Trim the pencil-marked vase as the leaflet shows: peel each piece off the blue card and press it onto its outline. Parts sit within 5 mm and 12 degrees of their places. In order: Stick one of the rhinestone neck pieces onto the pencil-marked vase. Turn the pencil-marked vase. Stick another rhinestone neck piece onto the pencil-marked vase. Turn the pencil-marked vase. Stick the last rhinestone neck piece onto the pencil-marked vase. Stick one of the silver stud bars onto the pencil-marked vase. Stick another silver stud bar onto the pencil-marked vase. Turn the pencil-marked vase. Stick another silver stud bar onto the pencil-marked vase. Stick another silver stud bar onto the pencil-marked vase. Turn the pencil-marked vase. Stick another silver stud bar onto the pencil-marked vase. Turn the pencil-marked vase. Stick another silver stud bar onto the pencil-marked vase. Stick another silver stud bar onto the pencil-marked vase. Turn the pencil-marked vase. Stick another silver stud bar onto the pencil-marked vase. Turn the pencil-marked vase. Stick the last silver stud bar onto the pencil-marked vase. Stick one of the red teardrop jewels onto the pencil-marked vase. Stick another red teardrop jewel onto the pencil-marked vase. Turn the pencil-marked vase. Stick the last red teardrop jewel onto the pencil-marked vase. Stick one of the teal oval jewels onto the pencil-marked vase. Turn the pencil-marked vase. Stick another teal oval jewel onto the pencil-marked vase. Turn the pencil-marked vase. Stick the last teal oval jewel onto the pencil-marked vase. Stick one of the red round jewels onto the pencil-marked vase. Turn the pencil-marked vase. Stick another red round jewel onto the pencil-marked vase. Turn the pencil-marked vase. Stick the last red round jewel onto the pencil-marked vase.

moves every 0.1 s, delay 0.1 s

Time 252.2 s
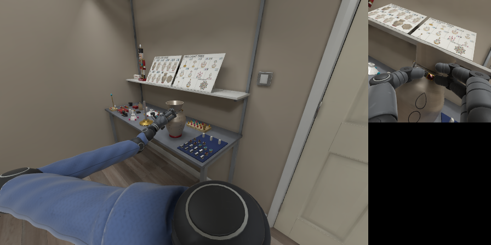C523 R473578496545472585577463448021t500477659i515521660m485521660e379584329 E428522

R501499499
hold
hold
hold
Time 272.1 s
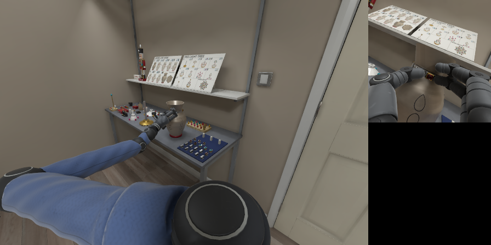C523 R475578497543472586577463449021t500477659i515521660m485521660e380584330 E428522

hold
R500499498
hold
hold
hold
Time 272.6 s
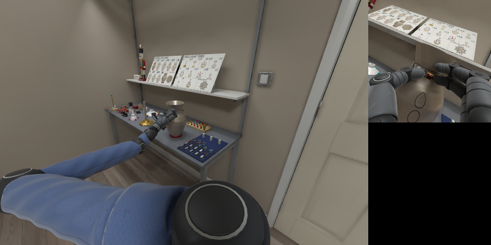C523 R474579496543472586577463449021t500477659i515521660m485521660e380585330 E428522

hold
R501497500
R501496501
R501496502
R500497502500502500500
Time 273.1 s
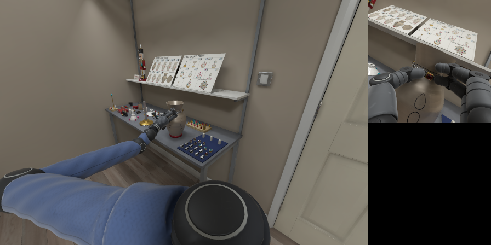C523 R474578497543472586577463449021t500477659i515521660m485521660e380585330 E428522

R500497502501503500500
R502497500500499500500
R504497498499495501500
R502497499500498500500
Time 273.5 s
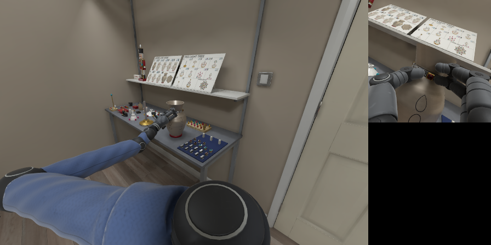C523 R475578497543472586577463449021t500477659i515521660m485521660e380585331 E428522

R499497501501503499500m500501501
R500499500500501500500
R503498498499497501500
hold
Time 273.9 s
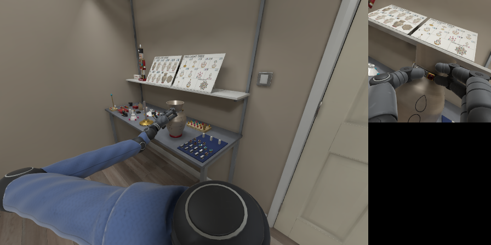C523 R475578497543472586578463449021t500477659i515521660m485521660e380585331 E428522

R501498499500501500500e501500503
R499499498e500501500
R499500497e501502501
R499500496m500499500e501503500
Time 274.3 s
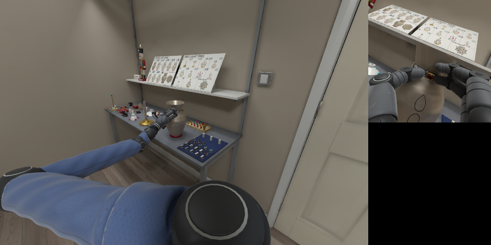C523 R475578497543473586578463449021t500477659i515521660m485522660e380584330 E428522

R499501496501500500500e501505500
Re501504501
hold
hold
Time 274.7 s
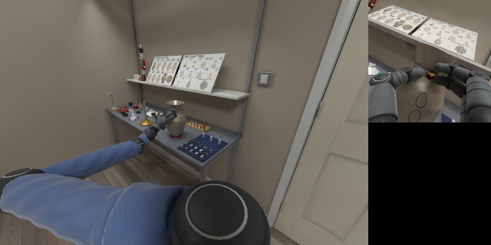C523 R474578496543472586578463449021t500477659i515521660m485521660e380585329 E428522

hold
R502498499
R503498499
R503497500
R502496502
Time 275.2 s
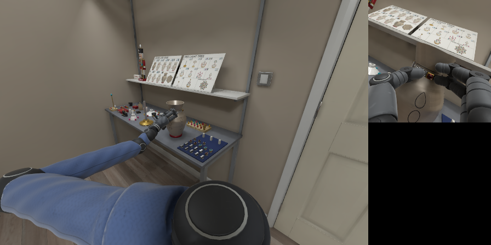C523 R475578496543472586578463449021t500477659i515521660m485521660e380585330 E428522

R500496503501501499500
R499497502501502499500
R502497500499499500500
R504497498498496501500
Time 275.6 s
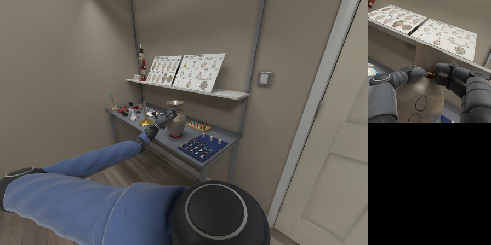C523 R474578497544471585577463448021t500477659i515521660m485521660e380585331 E428522

R503497499500499501500
R499498500502503500500
R500498500501501500500
R503498498499496500500
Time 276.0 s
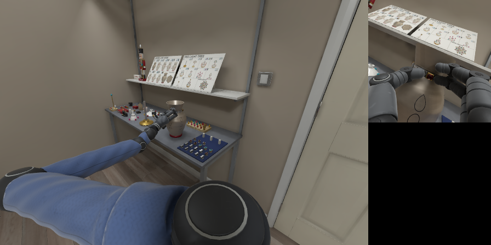C523 R475578497544472585577463448021t500477659i515521660m485521660e380585331 E428522

R503498498499497500500
R501498499500501500500m500501500
R499499498
R499499497501501500500
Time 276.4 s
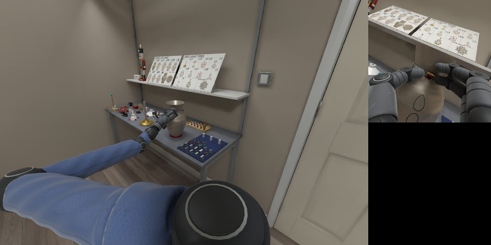C523 R475578497542473586578463450021t500477659i515521660m485521660e380585331 E428522

R499501496
R499501496e500501500
R499500497
hold
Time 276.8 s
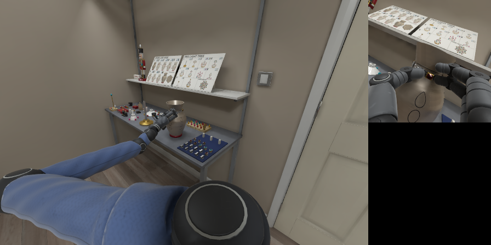C523 R474578496543472586578463449021t500477659i515521660m485521660e380585330 E428522

hold
hold
R502498499
R503497500
R502496502
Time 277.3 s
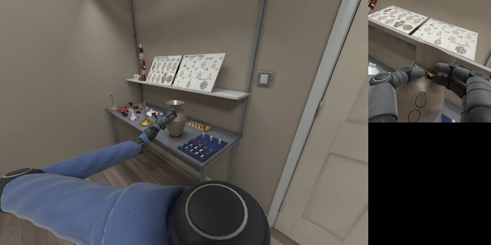C523 R474578496543472586578463449021t500477659i515521660m485521660e380585330 E428522

R501496503
R500496502501502500500
R500497502501503500500m500499500
R502497500500499500500
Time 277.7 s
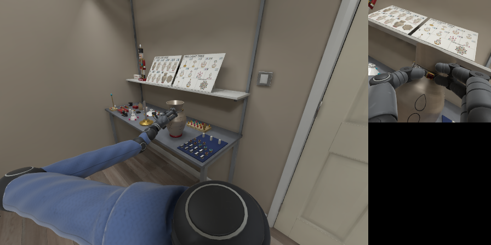C523 R475578497543472586577463449021t500477659i515521660m485522660e380585331 E428522

R504497498498495501500
R503497499499499500500
R499497501502504499500
R499499500501501500500
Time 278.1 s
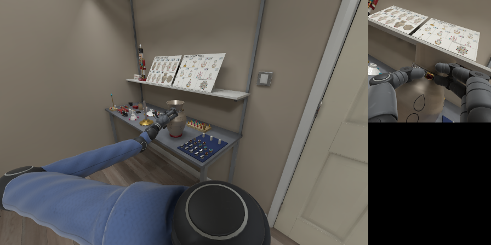C523 R475577497542473587578463450021t500477659i515521660m485521660e380584331 E428522

R503499498499496501500
R503497497499497501500
R501498499500501500500m500501501
R499499499e501500502
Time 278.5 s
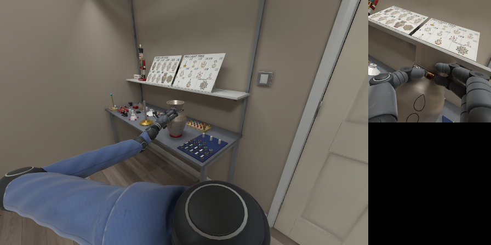C523 R475577497541473587579463451021t500477659i515521660m485520660e380585331 E428522

R499500497e501501501
R500500496e500502499
R500501496e501505500
R500500497e501503501
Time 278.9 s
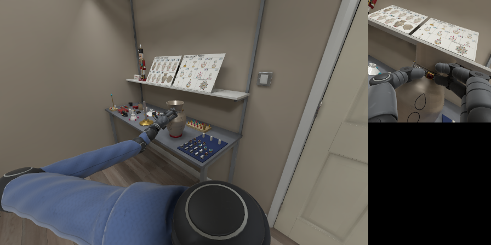C523 R475578497543473586578463450021t500477659i515521660m485521660e380584330 E428522

hold
hold
hold
R500497499501501500500
R501496500
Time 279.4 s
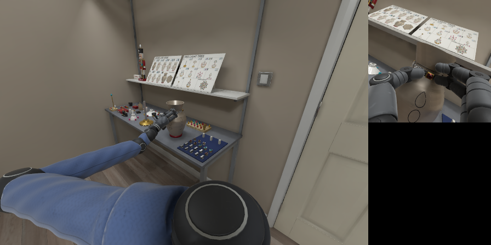C523 R474579496543473586578463450021t500477659i515521660m485521660e380585330 E428522

R501496501501500499500
R502496501
R501497502501502500500
R500497502501503500500
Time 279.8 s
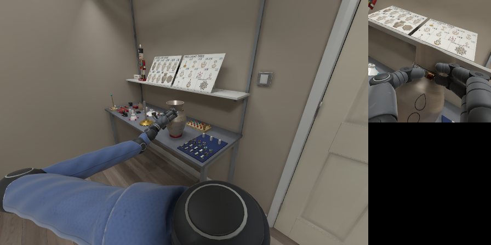C523 R475578497543471586577463449021t500477659i515521660m485521660e380585330 E428522

R502497500500499500500
R504497498498495501500
R502497499500499500500m500499500
R499497500502503499500
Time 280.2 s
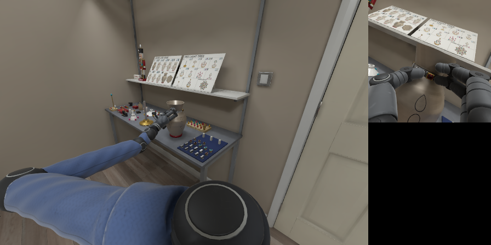C523 R475578497543471586577463449021t500477659i515521660m485521660e380585331 E428522

R500499500501501500500
R503498498498496501500
R503498498499497501500
R501498498501501500500
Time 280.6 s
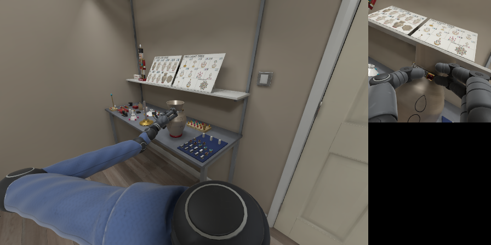C523 R475577497542472586578463450021t500477659i515521660m485521660e380585331 E428522

R498500499
R499500498e500499501
R499500496e500499500
R500500495
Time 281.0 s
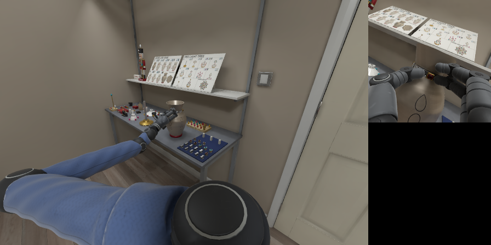C523 R475578497543471586578463449021t500477659i515521660m485521660e380585330 E428522

hold
hold
hold
R501498500
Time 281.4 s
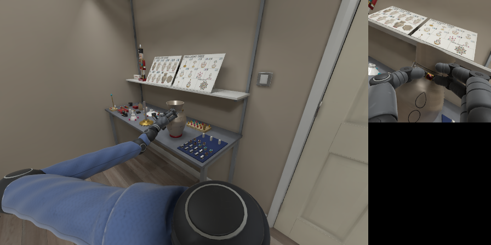C523 R474579496543471586578463449021t500477659i515521660m485521660e380586330 E428522

R501498501499500500500m500501500
R502497502
R502496502
R501496502501501500500
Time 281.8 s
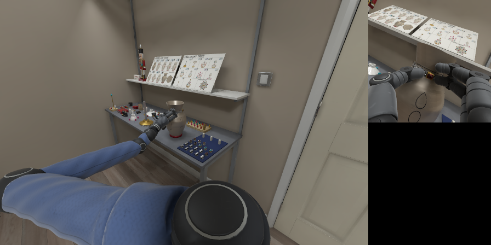C523 R475579497543472586578463449021t500477659i515521660m485521660e380585330 E428522

R500497502501502500500
R502497500500499500500m500499500
R504497498499496501500m500499500
R503497499500499500500
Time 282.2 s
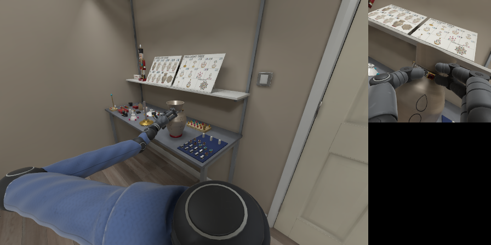C523 R475578498543472586577463449021t500477659i515521660m485522660e380585331 E428522

R499497500501503500500
R499498500501501500500
R502498498499496501500
R504498498499497500500
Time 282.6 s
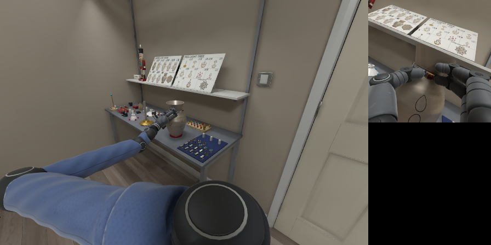C523 R475578498543472586578463449021t500477659i515521660m485521660e380585331 E428522

R501498498500501500500
R499499498
R499499497501501500500
R500500496
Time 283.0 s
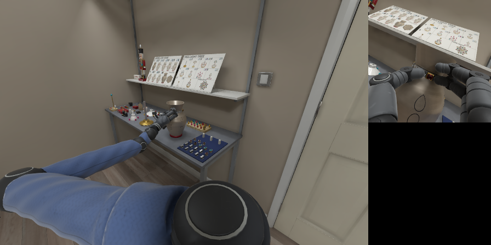C523 R475578497542473586578463450021t500477659i515521660m485521660e380585331 E428522

R499502496
hold
hold
hold
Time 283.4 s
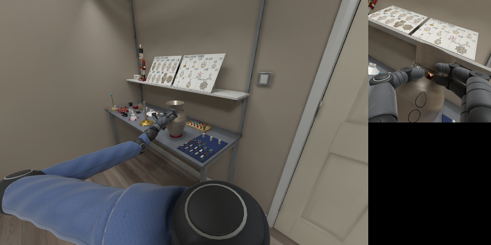C523 R474579496542472586578463450021t500477659i515521660m485521660e380586330 E428522

R501497500
R502496500e501497505
R502495501
R502495502500501500500
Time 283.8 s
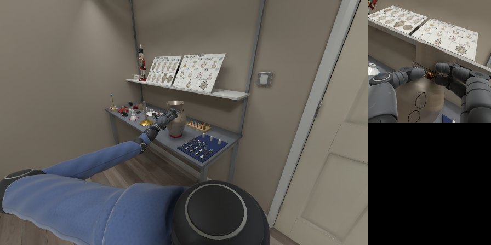C523 R475578497542472586578463450021t500477659i515521660m485521660e380585330 E428522

R501496502501502500500
R500497502501503499500
R502497500500499500500
R504497498498495501500
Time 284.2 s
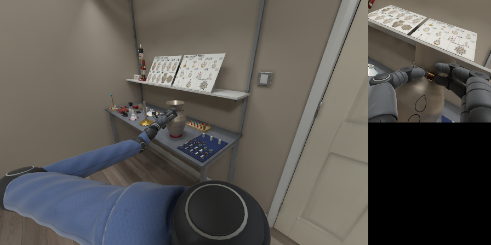C523 R475577498544471585577463447021t500477659i515521660m485521660e380585331 E428522

R502498499500499500500
R499498500502504499500
R499499501501501500500
R503498498498496501500
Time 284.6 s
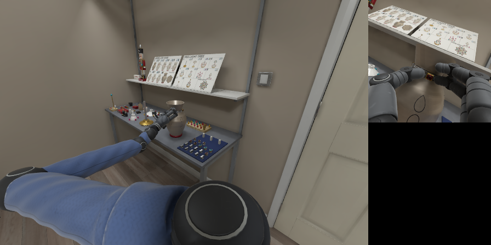C523 R475577498544471585577463448021t500478658i515521660m485521660e380585331 E428522

R504498498499497501500
R501498498501501500500
R499499499
R499499497
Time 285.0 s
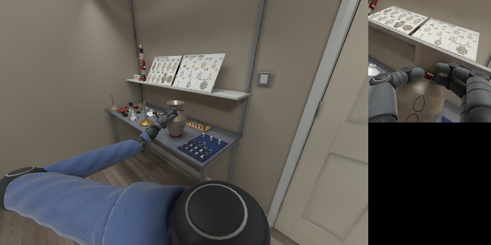C523 R475577498542472586578463450021t500477658i515521660m485521660e380585331 E428522

R500500496
R499501496e500502499
R499501497
R500499498
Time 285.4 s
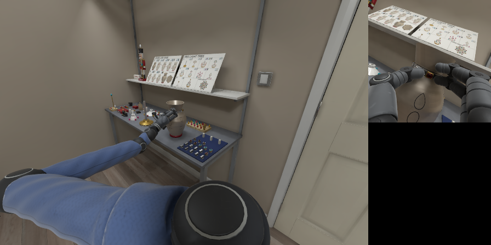C523 R475578497543472586578463449021t500477659i515521660m485521660e380585330 E428522

hold
hold
R501497499
R501497500
R502496501
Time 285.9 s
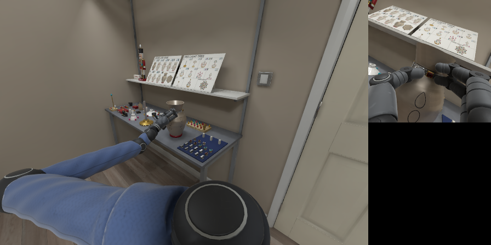C523 R475578496543472586578463449021t500477659i515521660m485521660e380585330 E428522

R502496502500501500500
R501496502500502500500
R500497502501503500500
R502497500500499500500
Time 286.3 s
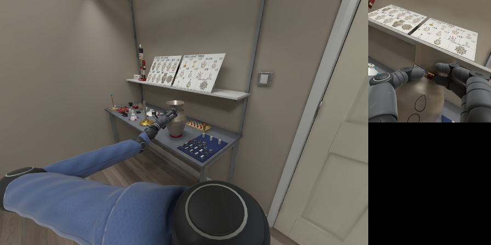C523 R475578497544472586577463448021t500478658i515521660m485521660e380585331 E428522

R504497498499495500500
R503497499500498500500
R499498500501504500500e501500503
R499499500500501500500e501499503
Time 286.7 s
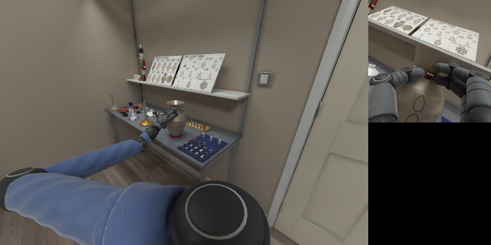C523 R475577498542472586578463449021t500477659i515521660m485521660e380585331 E428522

R503498498499496501500e500497502
R504497498499497500500
R501498499501501500500
R499499498501502500500
